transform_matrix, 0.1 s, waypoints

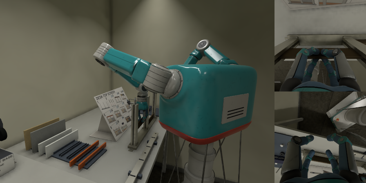R 382 -197 147, 0 0 -100, -16 99 0, 49, tips 0 -31 123, 32 0 123, 0 31 123, -31 0 123. L 333 154 117, -2 0 -100, 99 -12 -2, 9, tips 0 11 121, 12 0 121, 0 -11 121, -11 0 121. Base. Camera -404 637 477, 84 -51 -19, -51 -86 3
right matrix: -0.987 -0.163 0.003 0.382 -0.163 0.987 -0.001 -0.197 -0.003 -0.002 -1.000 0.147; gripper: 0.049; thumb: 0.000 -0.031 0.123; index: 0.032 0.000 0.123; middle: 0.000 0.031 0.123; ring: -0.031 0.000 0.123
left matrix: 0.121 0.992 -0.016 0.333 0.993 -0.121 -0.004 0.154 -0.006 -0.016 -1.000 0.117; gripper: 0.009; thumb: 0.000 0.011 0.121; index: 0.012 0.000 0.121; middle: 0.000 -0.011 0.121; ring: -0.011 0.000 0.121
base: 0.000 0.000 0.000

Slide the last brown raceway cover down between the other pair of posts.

right matrix: -0.987 -0.163 0.003 0.382 -0.163 0.987 -0.001 -0.197 -0.003 -0.001 -1.000 0.148; thumb: 0.000 -0.032 0.123
left matrix: 0.121 0.993 -0.014 0.333 0.993 -0.121 -0.005 0.154 -0.007 -0.013 -1.000 0.069; gripper: 0.000; thumb: 0.001 -0.004 0.112; index: -0.012 -0.002 0.103; middle: 0.003 0.010 0.106; ring: 0.008 -0.003 0.109
base: 0.000 0.000 -0.001
